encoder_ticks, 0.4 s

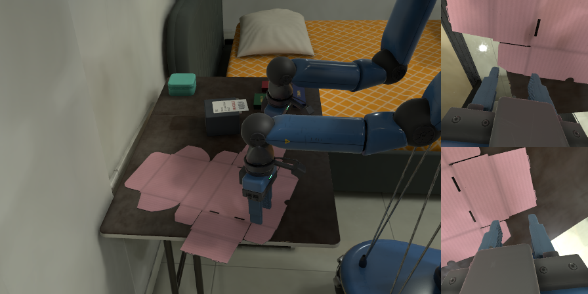R joints -8 7 97 -14 -108 40, 467 -211 99, -4 -23 -97, -58 -79 21, 44. L joints -16 28 63 -1 -93 -18, 580 81 76, -2 3 -100, -56 -83 -1, 48. Torso joints 716. Camera 763 884 828, -10 -82 -57, -99 15 -4
1956,2129,3150,1893,824,2506,44,1870,2372,2762,2032,992,1839,48,716

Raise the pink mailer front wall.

1896,2127,3087,2042,927,2560,0,1835,2373,2728,2043,1039,1902,0,716
